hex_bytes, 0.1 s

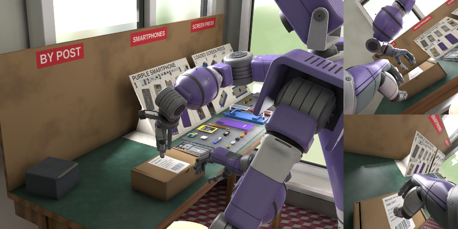R -21 555 1196, 0 100 0, -11 0 99, 34, tips 15 23 124, 21 71 125, 4 71 125, -13 72 121. L 113 562 1058, -51 79 34, 65 62 -44, 24, tips 15 -27 125, 21 -66 125, 4 -66 126, -12 -67 121. Base. Camera 662, 1 34 94, 100 -2 0

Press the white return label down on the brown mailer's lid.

7DB7E780C80080080FA59800800800800800800800800800800800800800800800800800800BE9800800800800800800800800800800800800800800800
